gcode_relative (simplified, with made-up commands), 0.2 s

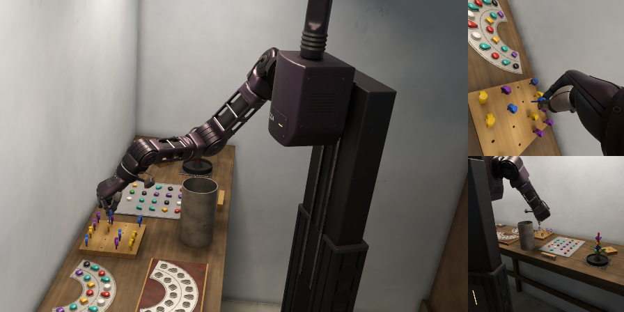R 546 -115 959, -2 -18 -98, 98 18 -5, 0, tips 12 34 105, 14 44 106, 6 36 58, -8 34 51, -18 34 46. Base. Camera 683 1199 1740, -32 -86 -41, -95 31 10

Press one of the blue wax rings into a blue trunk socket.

G91 G1 X-24.9 Y-41.8 Z-3.8 A1.2 B3.3 C-4.6 S0.0
